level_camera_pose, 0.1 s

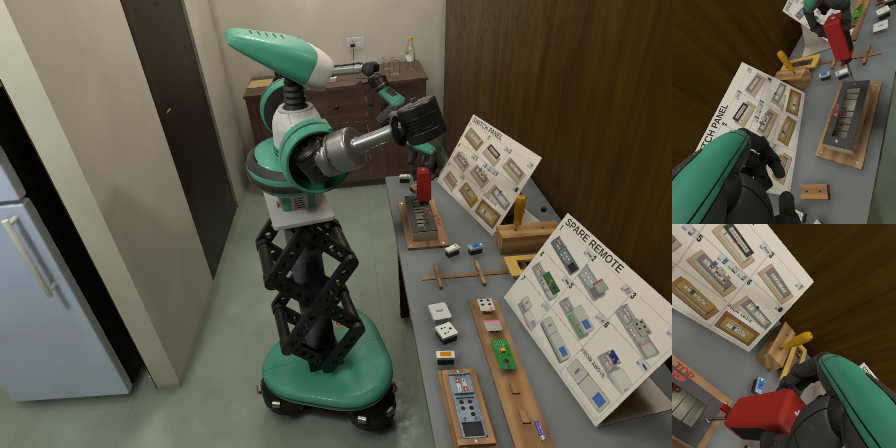R 205 734 1310, 0 97 -24, 100 0 -1, 36, tips 18 18 124, 22 69 125, 7 68 125, -10 43 55, -22 42 51. L 144 704 1669, -1 100 0, -77 -1 64, 7, tips 17 -31 106, 18 -63 108, 7 -43 74, -10 -40 66, -21 -39 60. Base. Camera 993, -6 56 83, 99 10 0
R551684577500597476600500499036t500500500i500500500m500500500r500500500l500500500 L536676667499600500423499564007t500500500i500500500m500500500r500500500l500500500 B500500500

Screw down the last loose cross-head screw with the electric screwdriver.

R551684577500597476600500499020t502536488i498482494m499484493r500499500 Lr500500499
